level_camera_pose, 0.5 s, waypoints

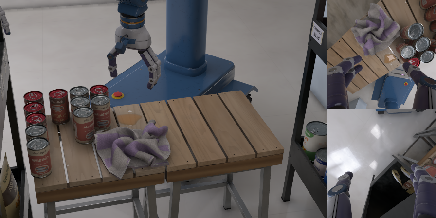R -514 676 1488, 0 100 0, 83 0 -56, 126, tips 0 -75 146, 12 74 147, -12 74 147. L -68 695 1221, 0 100 1, -91 0 42, 92, tips 0 58 146, 12 -52 147, -12 -52 147. Camera 1358, 1 54 84, 100 -1 0
R371669622500600500583500444126t500500500i500500500m500500500 L483674555500600501409500542092t500500500i500500500m500500500

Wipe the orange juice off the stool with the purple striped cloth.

L498696552499600500404499528067t500485500i500511500m500511500
